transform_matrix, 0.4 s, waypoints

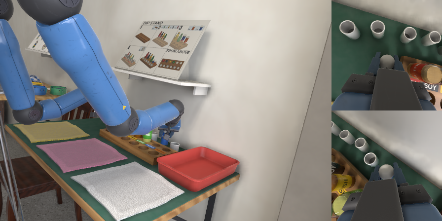R 737 6 60, 47 52 -71, 74 -67 0, 37. L 641 295 50, 61 6 -79, 9 -100 -1, 36. Base. Camera -108 -700 384, 74 64 -19, 67 -73 15
right matrix: 0.474 0.743 0.473 0.737 0.527 -0.670 0.523 0.006 0.705 0.002 -0.709 0.060; gripper: 0.037
left matrix: 0.786 0.089 0.612 0.641 0.067 -0.996 0.059 0.295 0.615 -0.005 -0.789 0.050; gripper: 0.036
base: 0.000 0.000 0.000

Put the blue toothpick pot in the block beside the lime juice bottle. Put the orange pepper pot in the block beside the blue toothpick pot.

right matrix: 0.500 0.700 0.510 0.730 0.497 -0.714 0.493 -0.003 0.710 0.007 -0.704 0.096; gripper: 0.033
left matrix: 0.785 0.089 0.613 0.641 0.067 -0.996 0.059 0.295 0.616 -0.005 -0.788 0.050; gripper: 0.033
